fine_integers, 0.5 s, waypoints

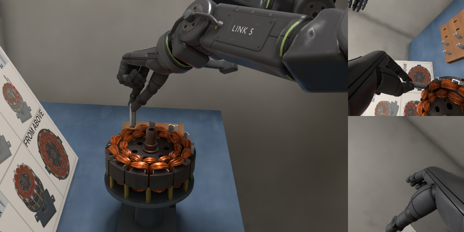R 587 -84 390, 58 81 12, 81 -59 5, 81, tips 13 -10 103, 18 89 104, 3 90 105, -11 90 102, -24 88 86. L 459 160 207, 37 12 -92, -58 81 -13, 0, tips 12 -34 104, 14 -45 106, 5 -37 56, -8 -34 50, -18 -34 45. Base. Camera 363 899 572, 3 -89 -46, -100 -7 6
58666,-8357,38959,-15256,-8361,-17662,8060,1253,-1035,10329,1775,8899,10427,330,8962,10528,-1055,8990,10218,-2363,8785,8575,45888,16040,20724,-8716,25966,-37,0,1244,-3374,10450,1367,-4468,10591,522,-3697,5624,-834,-3434,5034,-1786,-3391,4534,0,0,0

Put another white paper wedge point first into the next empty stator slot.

58630,-8404,38975,-15244,-8358,-17671,8060,1252,-1034,10330,1776,8898,10428,330,8961,10529,-1056,8989,10218,-2363,8784,8576,45899,16089,19975,-8069,26063,-528,0,1350,-4123,10239,1468,-3680,10383,520,-3697,5614,-848,-3405,5084,-1749,-3389,4518,-18,-5,0
